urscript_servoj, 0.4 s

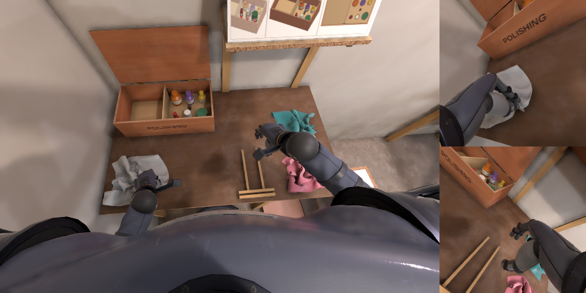R joints -11 38 -24 133 9 -71 34, 369 -192 183, 0 0 -100, 99 17 0, 57, tips 15 11 125, 23 83 126, 7 83 125, -10 40 66, -21 39 60. L joints -34 12 -13 117 -26 -54 51, 297 230 51, 0 0 -100, -92 -39 0, 0, tips 13 -36 125, 23 -45 124, 6 -48 125, -10 -43 56, -22 -42 51. Torso joints 893. Base. Head -6 66. Camera 110 -6 781, 41 -4 -91, -10 -100 0
servoj([-0.1993, 0.6710, -0.4252, 2.3215, 0.1544, -1.2378, 0.5907]) # right
rq_move(103) # right
set_thumb([0.015, 0.011, 0.125]) # right
set_index([0.023, 0.083, 0.126]) # right
set_middle([0.007, 0.083, 0.125]) # right
set_ring([-0.010, 0.040, 0.066]) # right
set_little([-0.021, 0.039, 0.060]) # right
servoj([-0.5973, 0.2055, -0.2206, 2.0381, -0.4555, -0.9493, 0.8938]) # left
rq_move(255) # left
set_thumb([0.013, -0.036, 0.125]) # left
set_index([0.023, -0.045, 0.124]) # left
set_middle([0.006, -0.048, 0.125]) # left
set_ring([-0.010, -0.043, 0.056]) # left
set_little([-0.022, -0.042, 0.051]) # left
set_torso([0.893])
set_base([0.000, 0.000, 0.0000])
set_head([-0.1000, 1.1486])

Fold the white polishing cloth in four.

servoj([-0.2014, 0.6721, -0.4242, 2.3201, 0.1548, -1.2339, 0.5909]) # right
rq_move(104) # right
set_thumb([0.015, 0.011, 0.124]) # right
set_middle([0.007, 0.084, 0.125]) # right
servoj([-0.5323, 0.2194, -0.3730, 2.0361, -0.5063, -1.0184, 0.9174]) # left
set_thumb([0.022, -0.086, 0.095]) # left
set_index([0.015, -0.026, 0.113]) # left
set_middle([0.003, -0.026, 0.110]) # left
set_little([-0.021, -0.042, 0.051]) # left
